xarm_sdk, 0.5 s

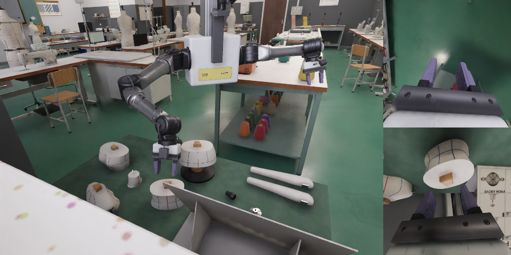R 668 -377 134, 35 -16 -92, 40 92 -1, 55. L 403 421 334, 25 13 -96, -44 -86 -24, 43. Base. Camera 1317 -409 647, -87 18 -46, 22 98 -3
right.set_servo_cartesian([668.5, -377.0, 133.8, -179.6, 22.8, 156.4])
right.set_gripper_position(496)
left.set_servo_cartesian([403.1, 421.3, 333.7, -166.2, -9.2, -29.5])
left.set_gripper_position(389)
base.move(0.0, 0.0, 0.0)

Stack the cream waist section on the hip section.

right.set_servo_cartesian([676.9, -380.3, 94.1, -179.5, 22.6, 154.7])
left.set_servo_cartesian([403.1, 421.5, 333.8, -166.2, -9.1, -29.5])
